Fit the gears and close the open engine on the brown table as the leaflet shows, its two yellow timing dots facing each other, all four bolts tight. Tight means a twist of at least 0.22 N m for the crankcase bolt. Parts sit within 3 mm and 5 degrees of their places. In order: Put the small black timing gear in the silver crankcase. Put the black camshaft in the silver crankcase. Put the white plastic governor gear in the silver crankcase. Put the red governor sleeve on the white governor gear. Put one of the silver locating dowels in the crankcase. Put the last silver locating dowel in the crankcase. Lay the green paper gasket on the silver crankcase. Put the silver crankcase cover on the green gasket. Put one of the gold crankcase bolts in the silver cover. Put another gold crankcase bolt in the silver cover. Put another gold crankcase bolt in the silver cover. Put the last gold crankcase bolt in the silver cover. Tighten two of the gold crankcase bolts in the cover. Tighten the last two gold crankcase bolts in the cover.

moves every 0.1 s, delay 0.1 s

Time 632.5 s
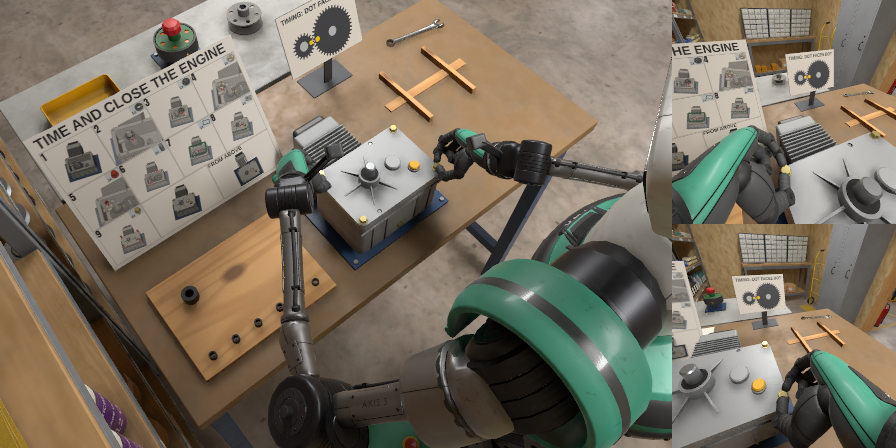C560 R552728415443582501501499600002t518535606i519558609m507545563r490541557l478541551e666704385 L496729409549582530553499415001t517466606i519442608m506456566r490459559l478459554e500691289

R499502497500535500500m500501499r500502499e456519467 L500501503500536500500
R499502497500535500500 L501501503500536500500t502487494i503514492m500499499l500500499
R499502497500534500500 L501501503500536500500
R498502497500534500500e451506478 L501501503500537500500t502486493i503515491r499500499
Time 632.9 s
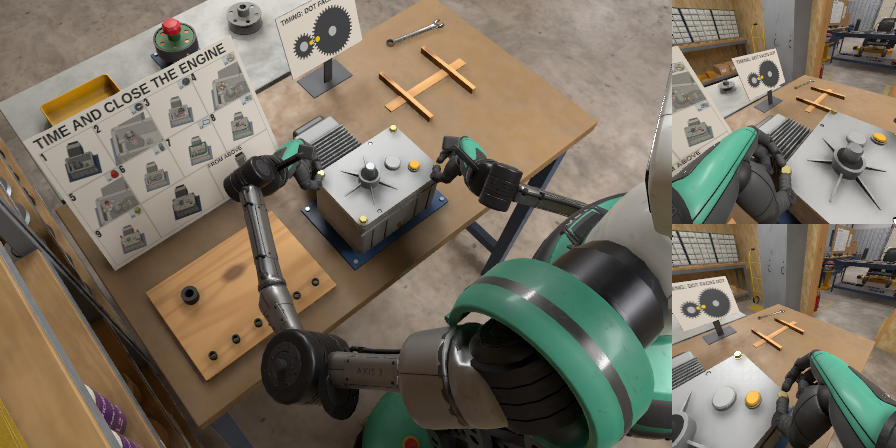C560 R552728415449582527547500588002t518534606i519558609m507545563r490543556l478541551e649712371 L496729409557582503506499400002t517466606i518442608m506456566r490458559l478459553e497686302

R498502498500533500500t501514491i503485490 L502501502500535500500t502488494i503512492r500500499
R498502498500523500500t500506497i501494497 L502500501500524500500t501496498i501505497
Rt500499500i500501500 Lt500501500i500499500r500500501
Lr500500501
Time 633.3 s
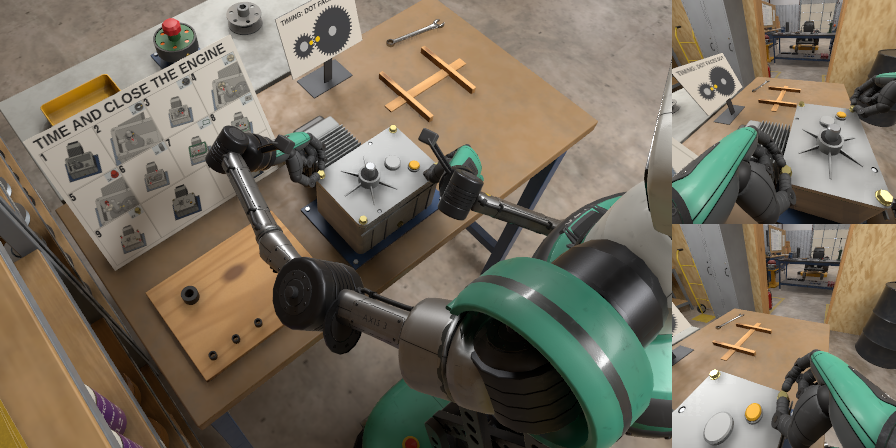C560 R553728415463582544576500564002t518535606i519558608m507546562r490543556l478541551e631713363 L496729409554582480466500406002t517466606i519442608m506455565r490458558l478459553e500677325

Rt500497500i500502500 Lt500503500i500498500
Rt500497500i500503500 L501500499500500500500t500503500i499497500
Rt500494502i499506500m500500501r500499501l500500501 L500500500t500506501i499494500m500500501r500500501l500500501
Rt500496501i499507500m500499505r500498504l500500503 Lt500503500i499494499m500501505r500502503l500501504
